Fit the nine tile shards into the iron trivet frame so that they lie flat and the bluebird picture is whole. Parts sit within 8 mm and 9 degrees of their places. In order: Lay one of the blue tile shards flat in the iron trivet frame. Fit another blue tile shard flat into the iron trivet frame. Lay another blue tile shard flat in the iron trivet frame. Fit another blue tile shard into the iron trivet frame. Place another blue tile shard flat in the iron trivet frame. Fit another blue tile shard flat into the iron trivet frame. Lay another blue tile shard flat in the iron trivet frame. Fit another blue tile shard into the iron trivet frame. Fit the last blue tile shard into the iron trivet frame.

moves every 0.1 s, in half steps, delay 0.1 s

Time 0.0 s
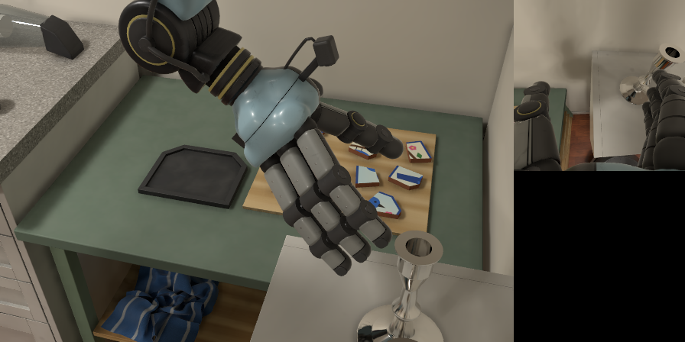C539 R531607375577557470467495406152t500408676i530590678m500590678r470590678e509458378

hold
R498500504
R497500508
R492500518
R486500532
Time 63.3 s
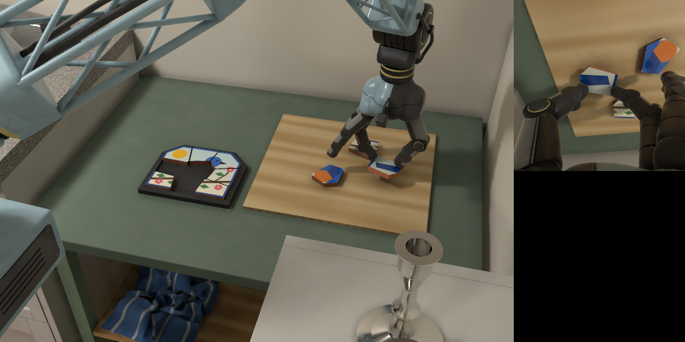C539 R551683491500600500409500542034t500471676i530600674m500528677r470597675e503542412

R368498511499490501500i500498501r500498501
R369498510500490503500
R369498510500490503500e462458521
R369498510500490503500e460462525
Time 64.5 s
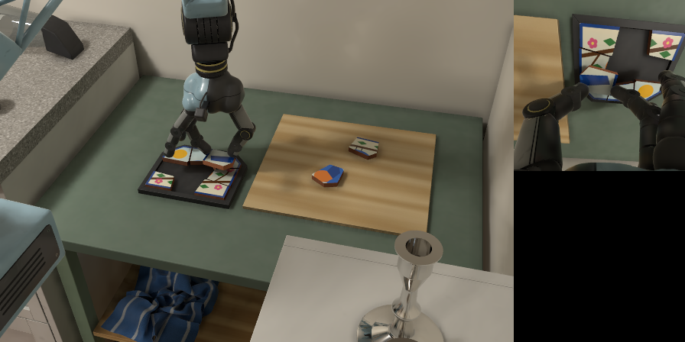C539 R467683497501600500402501521034t500471676i530598675m500528677r470595677e469517435

R403510506500492503500
R435508505
R467506502500498500500
R490502501
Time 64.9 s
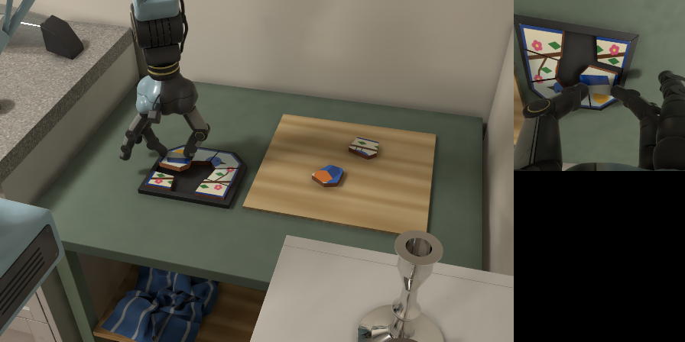C539 R449685498500600500402500517034t500471676i530598675m500528677r470595677e460517441

hold
hold
hold
hold
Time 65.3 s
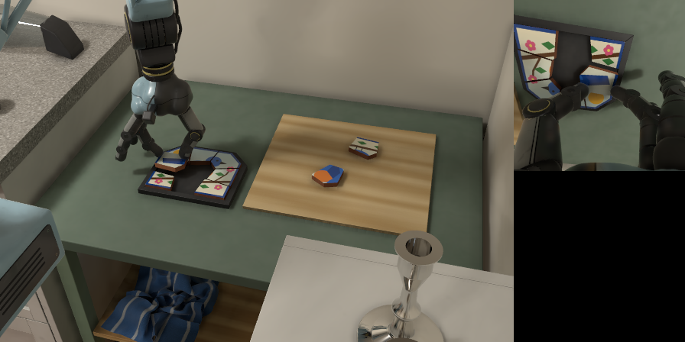C539 R449685498500600500401500517034t500471676i530598675m500528677r470595677e460517442

hold
R501500499
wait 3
R497502497504498499500
R496506496507498499500
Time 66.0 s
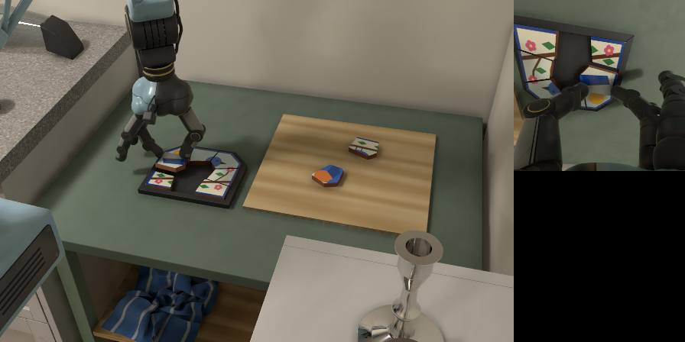C539 R449686498500600501401500516034t500471676i530598675m500528677r470595677e460516442

R496508496506498500500
R500510497503500500500
R501512499503500500500
R497514500
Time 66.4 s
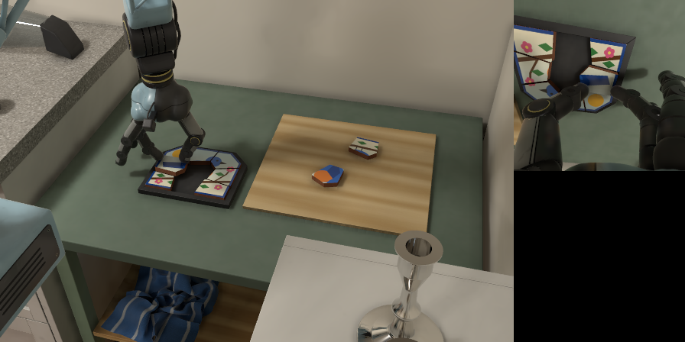C539 R448688498500600504401500516034t500471676i530598675m500528677r470595677e458516443

R496512501
R494508503
R494502503
R496500501m500489497
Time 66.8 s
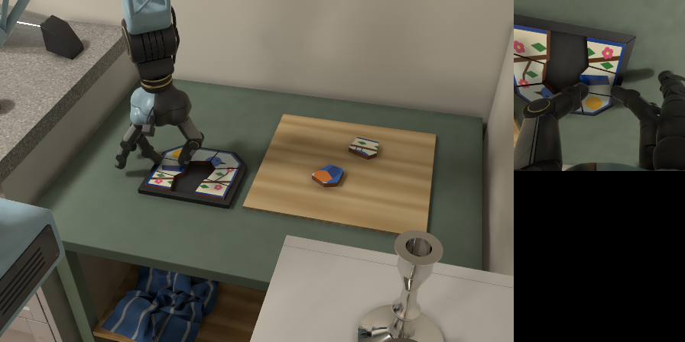C539 R447690498501600504401500516034t500471676i530598675m500528677r470595677e457517444

Rt500505498i500506496m500492498r500508496
Rt500500499i500518488m500498500r500517491
Rt500496500i500520487m500503501r500521488
Ri500519487m500504501r500518488
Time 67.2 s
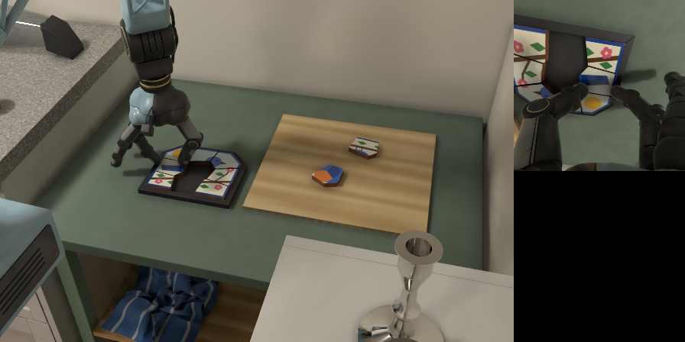C539 R447690498501600504401500516035t500469676i530613666m500528678r470610668e457517445

Rt500496500i500511491r500512491
Rt500498500i500506495r500508493
R500496500r500505495
R500490500r500504496
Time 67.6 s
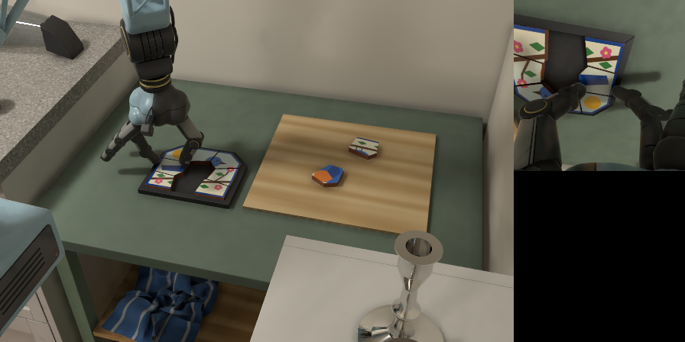C539 R447690498500600504401500516041t500467676i530625657m500531678r470621660e457517444

R506488500r500505496
R515488502r500503497
R541480506500504500500r500503497
R572474511497506500500
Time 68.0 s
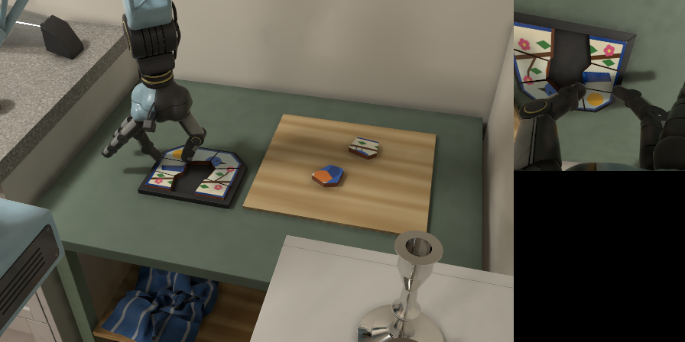C539 R451686499501600504401500517042t500467676i530625657m500531678r470624658e460516441

R600476515499506501500
R619486519499506501500
R628494520499506501500
R629498521500508500500e571540466
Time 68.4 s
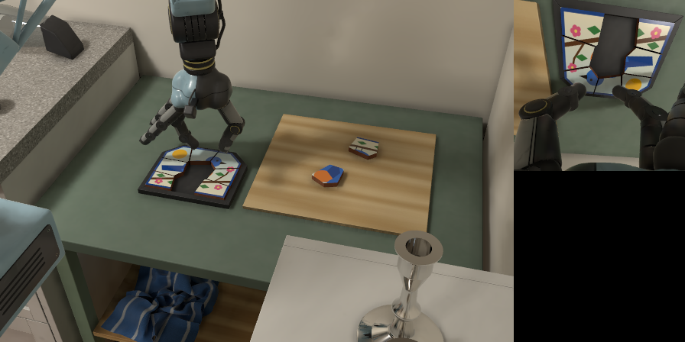C539 R475683503500600503402499521042t500467676i530625657m500531678r470624657e475521432

R631500520499508499500e565544471
R629502521499508499500
R626502521500506500500
R626502521500506500500
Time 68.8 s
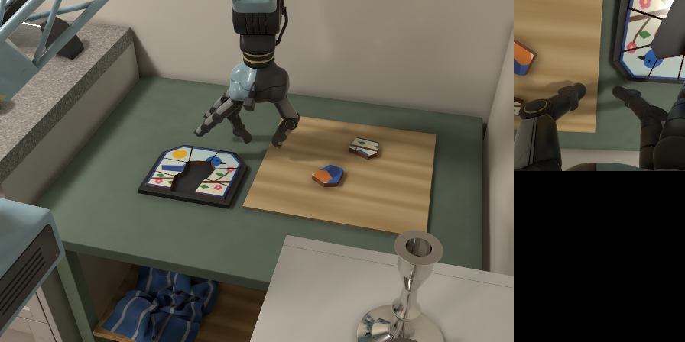C539 R502683507500600502403499526042t500467676i530625657m500531678r470624657e488531427

R629502518499508499500
R629504521499508499500
R628508523500508497500
R625514520500508497500
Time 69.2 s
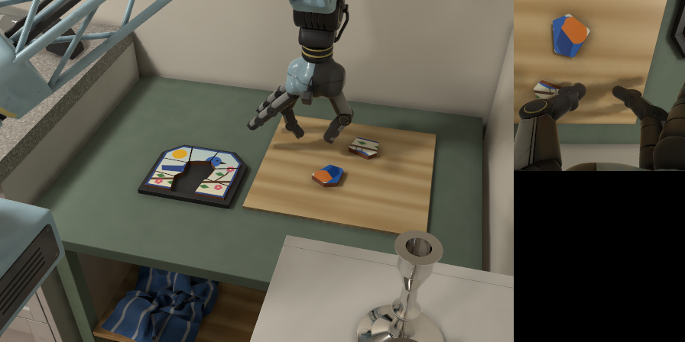C539 R530683512499600501405499531042t500467676i530625657m500531678r470624657e497544425

R614518516499506499500
R597518515499504499500
R562514512500504497500
R531508507
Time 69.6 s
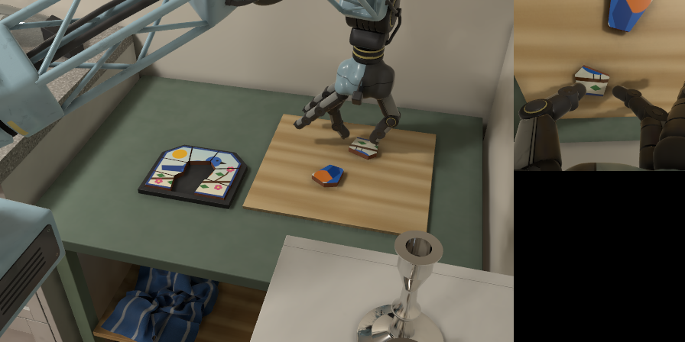C539 R550687515499600500406499535042t500466676i530625657m500531678r470624657e502559428

hold
hold
hold
hold
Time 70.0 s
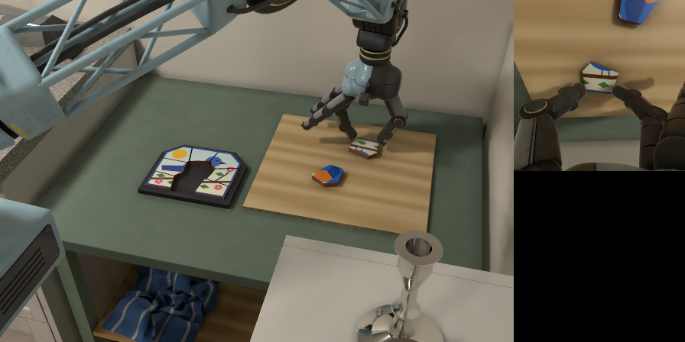C539 R551687515500600500406500535042t500466676i530625657m500531678r470624657e502560428

R497504500
R494510500e504506496
R494510500500502500500
R499508499t500501500m500497500
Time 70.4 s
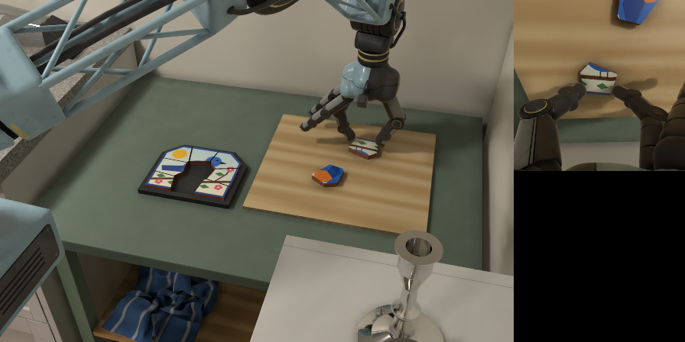C539 R551689515500600500407500536042t500466676i530625657m500531678r470624657e503561428

Rt500505500m500494500
hold
Rm500499499
Rt500505500
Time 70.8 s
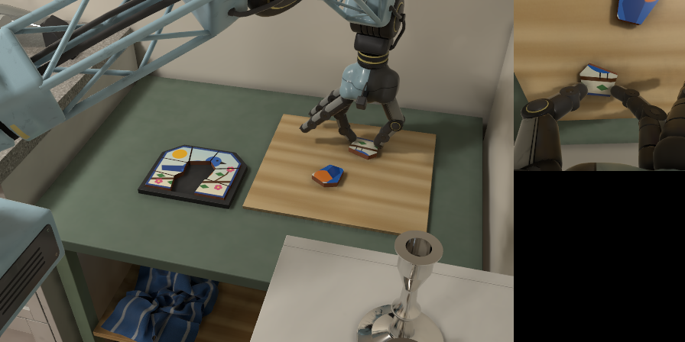C539 R551689515500600500407500536034t500470676i530625657m500528678r470624657e503561428

Rt500505500
hold
Rt500505500
Rt500501500
Rt500503499i500498501m500495499r500498502
Rt500506498i500495505m500491498r500493506
Rt500507497i500493506m500489497
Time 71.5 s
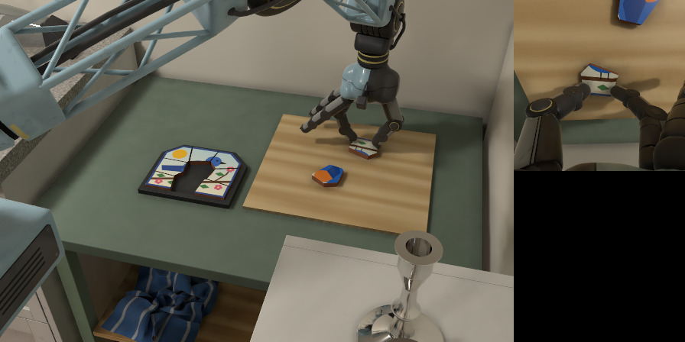C539 R551689515500600500407500536031t500474676i530623658m500527677r470624658e503561428

Ri500492506r500492506
R499498501i500492506r500492506
R499492501i500492506r500492506
R496478498500502500500t500506498i500492505m500491498r500492505
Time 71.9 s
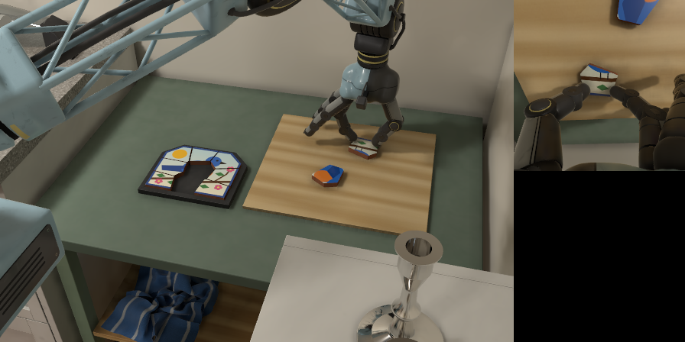C539 R551689515500600500407500536031t500473676i530614666m500527678r470614666e503560428

R490468495500508500500t500504499i500492505m500495499r500492505
R471468488500526500500t500503499m500496499
R450478483500546500500i500496502r500496502
R430488476500562500500t500504499m500494498e454422517
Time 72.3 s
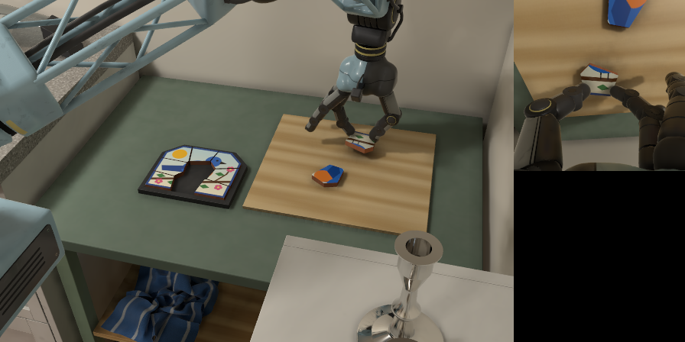C539 R546683513500600500412500548031t500474675i530605671m500527678r470605671e499551427

R419494470500572500500t500505499i500496502m500492498r500496502e442418525
R413496468500580500500t500506498i500495503m500491497r500495503
R413498465500582500500t500507498i500494503m500490497r500494503
R411498467500582500500i500495502m500489497r500495502
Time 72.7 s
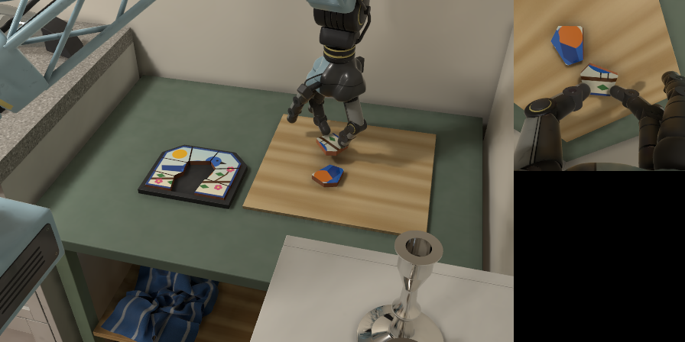C539 R529682507501600501451500587030t500474676i530600674m500527678r470600674e487534432

R408498467499582501500i500496502
R408498467499584501500r500498501
R411498467499584501500
R410498468500582500500
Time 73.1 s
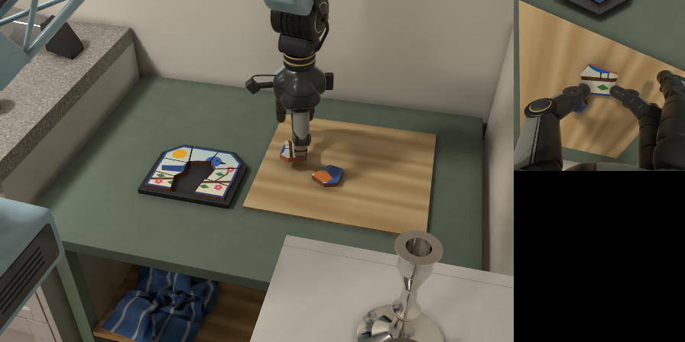C539 R510683500500600501511499599030t500474676i530596676m500527678r470596676e472522437

R408498467500582500500
R408500467499582501500
R408500467499582501500
R410500468499582501500
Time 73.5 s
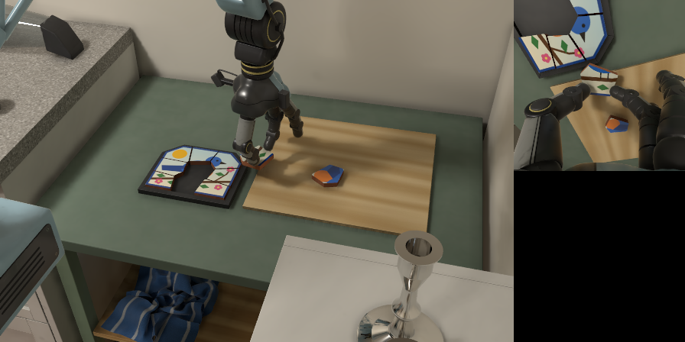C539 R491683493500600501566499575030t500474676i530595676m500527678r470595676e455514443

R408498467499582501500
R411502467500582500500
R411506467499582499500
R418510471497574500500
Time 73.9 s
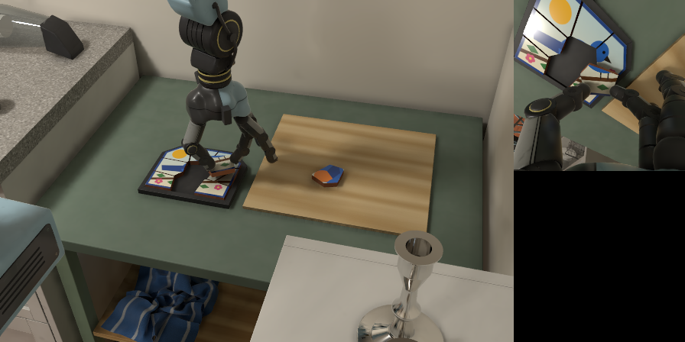C539 R472683486500600501598500522030t500474676i530595676m500527678r470595676e439509448

R429512475499564501500
R454510482500542500500
R478504490500522500500
R490502498
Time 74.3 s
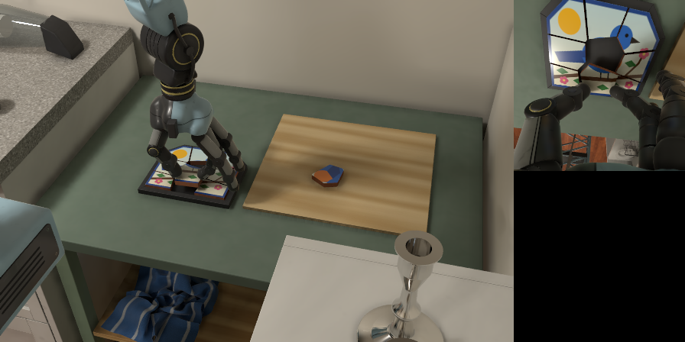C539 R459685481500600500598500482030t500474676i530595676m500527678r470595676e431509450

hold
hold
hold
R500502500499500501500
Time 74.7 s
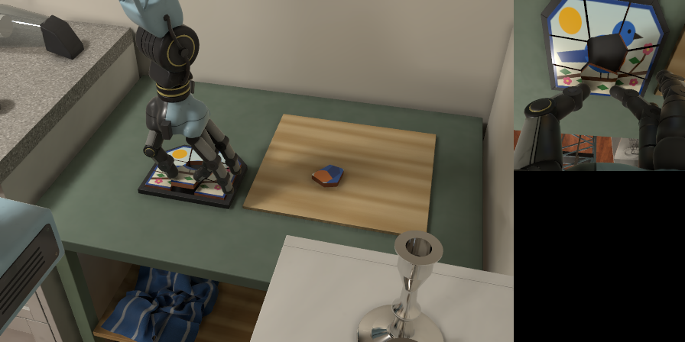C539 R458685481500600500598500480030t500474676i530595676m500527678r470595676e431509450

R500504503496500501500
R500506503
R499508501
R501510499
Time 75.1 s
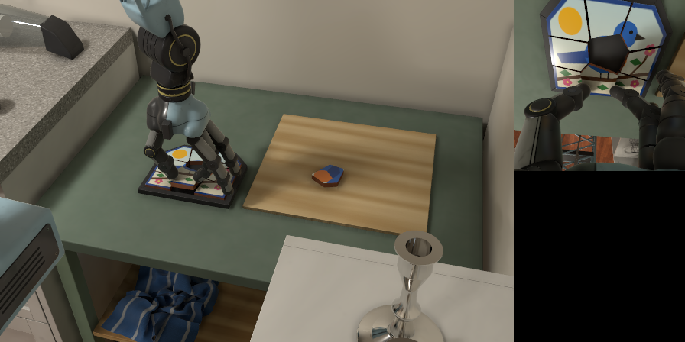C539 R458687481499600498598500480030t500474676i530595676m500527678r470595676e430510452

R500512500
R499510499
R497506494
hold
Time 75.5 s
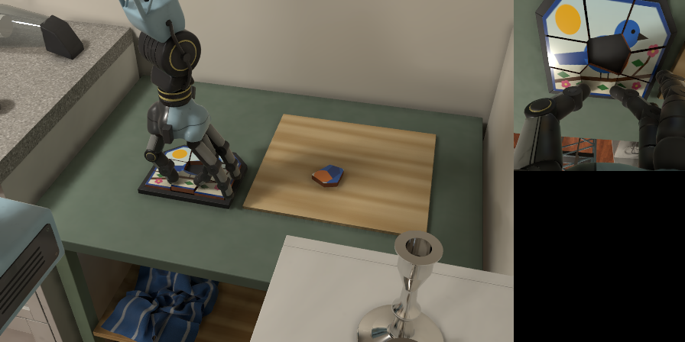C539 R458689481499600498598500480030t500474676i530595676m500527678r470595676e431512453

R499502499
Rt500504499i500507496m500493498r500507496
Rt500499499i500517491m500498499r500517491
Rt500495500i500521487m500502500r500522487
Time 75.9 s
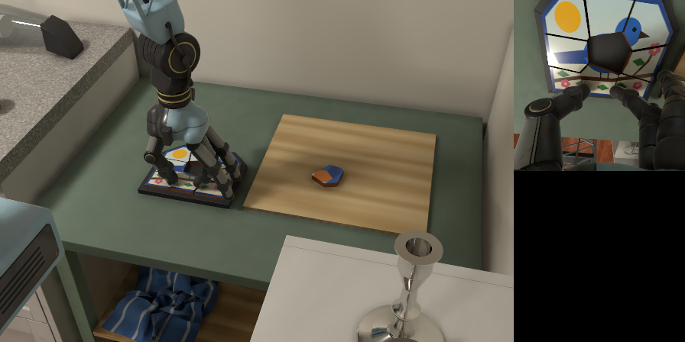C539 R458689481499600498598500480031t500473676i530603672m500527678r470603672e431512453

Rt500495500i500518488m500503500r500519487
Ri500513490r500514489
R499498499i500509493
R499494499
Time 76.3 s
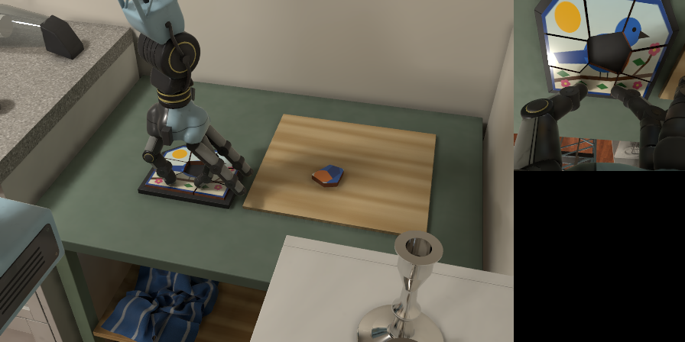C539 R458689481499600498598500480037t500469675i530623659m500529678r470624658e431512453

R500490500
R506490500i500502498
R513490502500496500500t500497500m500502500
R537482505500484500500
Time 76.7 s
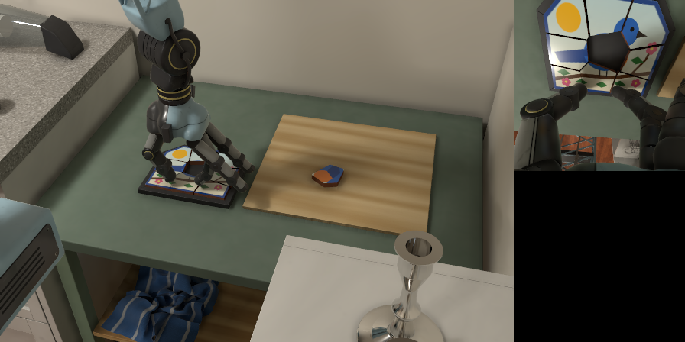C539 R459687481500600498598500481039t500468676i530623659m500530678r470625657e431510452

R563474511501472501500i500503497
R593478514501462501500
R611486516500454500500
R621496518500450500500
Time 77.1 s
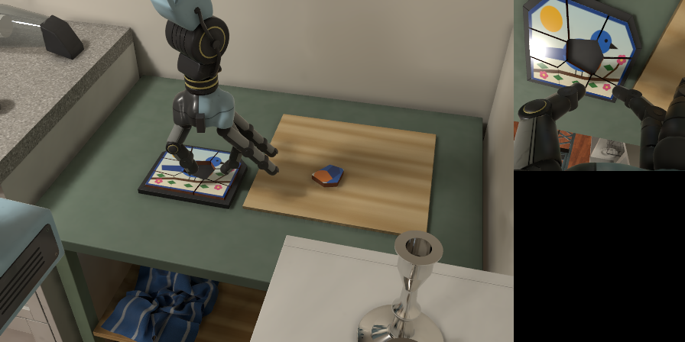C539 R477683484500600499600500508042t500466676i530623659m500531678r470625657e442510448

R622498517501450501500
R622502517501450501500
R622502517501450499500
R621508518501450499500
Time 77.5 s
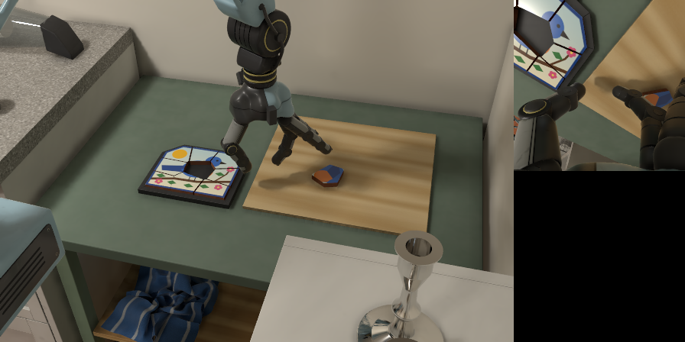C539 R503683487500600499589501545043t500466676i530622659m500531678r470625657e459517443

R618512518503452500500
R608518516501458501500
R590518513501464499500
R559514509501476499500
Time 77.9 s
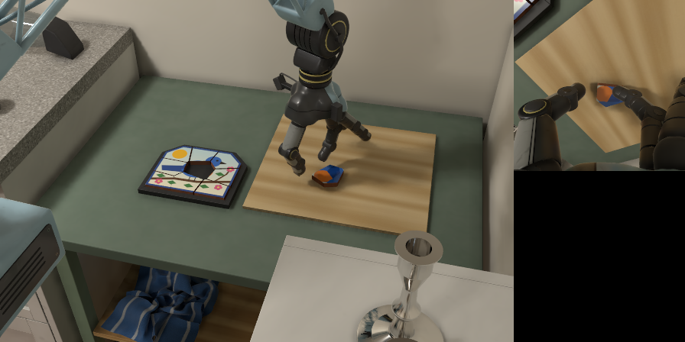C539 R526686491499600499570501571043t500466676i530622659m500531678r470625657e475528439

R531506505501488499500
R510502502501496499500
hold
hold
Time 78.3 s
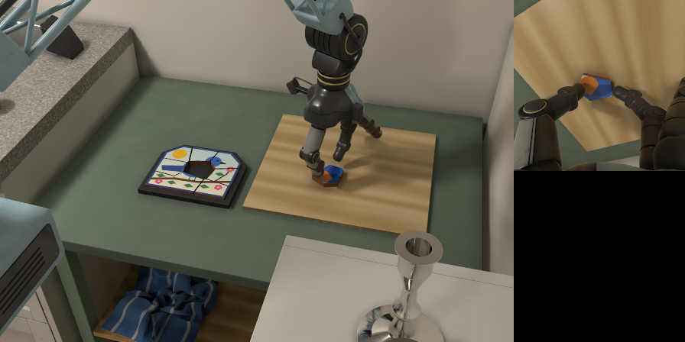C539 R530687491500600500566500575043t500466676i530622659m500531678r470625657e478530438

hold
R501506499
R501512499
R500514497
R499510499t500501500i500502498m500499500
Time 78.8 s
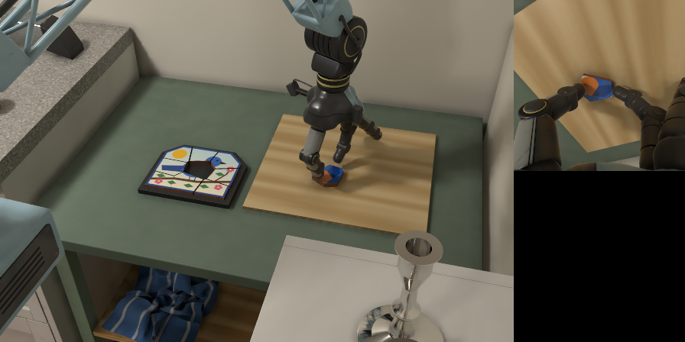C539 R530689491500600500566500575043t500466676i530622659m500531678r470625657e479531438

Rt500504500m500496500
hold
Rt500504500m500496500
Rt500504500m500496500
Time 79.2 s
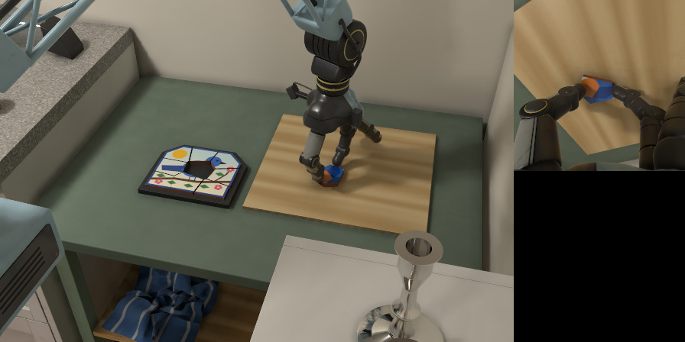C539 R530689491500600500566500575037t500468676i530621660m500528678r470625657e479531439

Rt500504500m500496500
R500502500t500504500m500496500
Rt500499500m500495500
Rm500495500
Rm500495500
Rm500494500
hold
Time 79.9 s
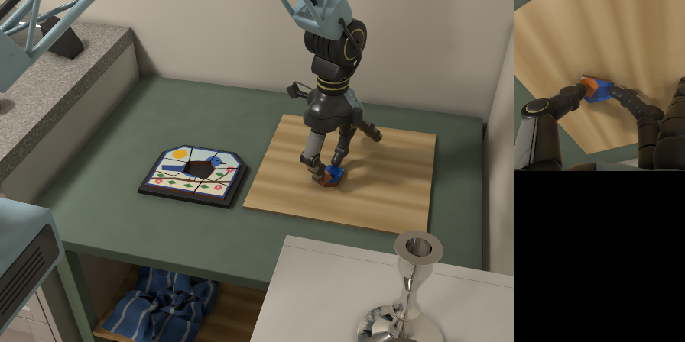C539 R530689491501600500566499575033t500468676i530621660m500524679r470625657e479531439

Rm500497499
Rt500503499m500494498r500499501
Rt500506498i500499500m500489496r500496504
Rt500509498i500495504m500486495r500492506
Ri500493506r500492507
R499500499i500494504r500492506
R499494499i500496503r500492506
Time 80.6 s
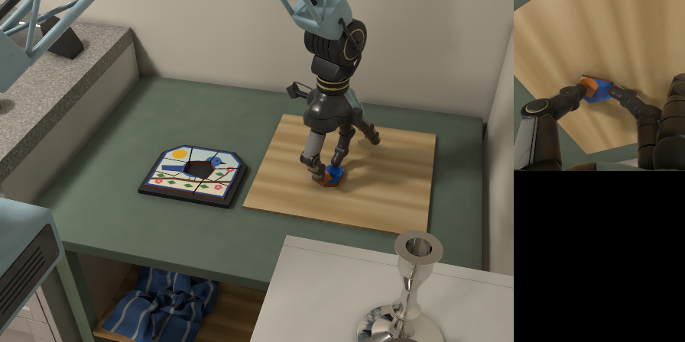C539 R530689491500600500566500575032t500469676i530613667m500524679r470618663e479531439

R494480500501498501500i500496503r500492506
R489468499501492501500i500494504
R470468500500476500500i500498502
R449478500500456500500
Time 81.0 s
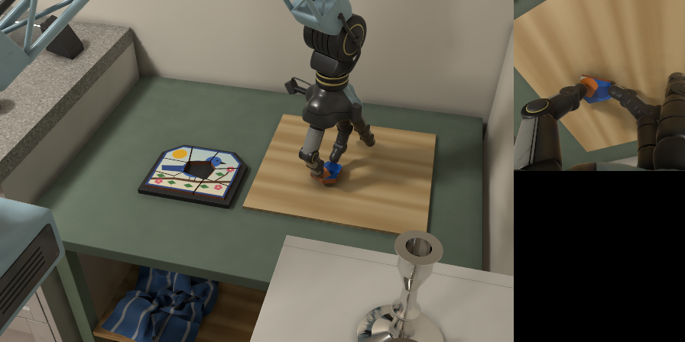C539 R528685491500600501563500578032t500468676i530607671m500524679r470608670e477526436

R426488502500438500500
R412494501499428501500
R405500502499422501500
R404500503499420501500
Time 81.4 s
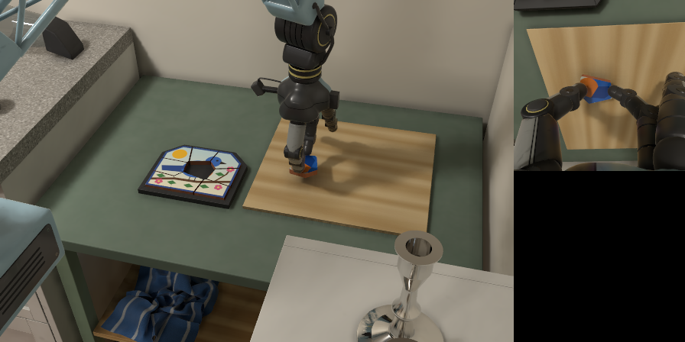C539 R512683491500600500520500598032t500468676i530607671m500524679r470608670e473520434

R405500502499420501500e489480488
R405498502501422501500e489482491
R405500502501422501500e486484496
R405500502499420501500e484486501
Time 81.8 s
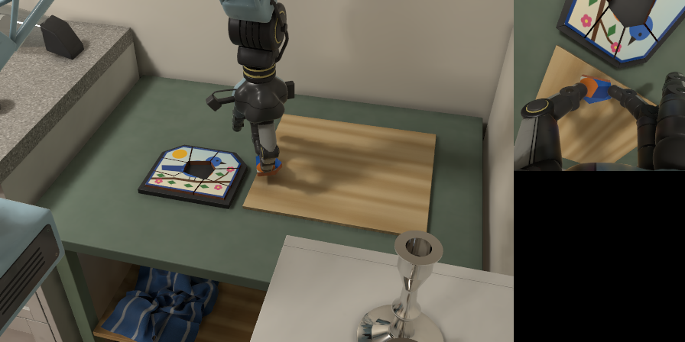C539 R491683491500600501462500592032t500469676i530607671m500524679r470608670e470516433

R405502502499420501500
R406506501499424501500
R415510501499432501500
R428510503501442501500
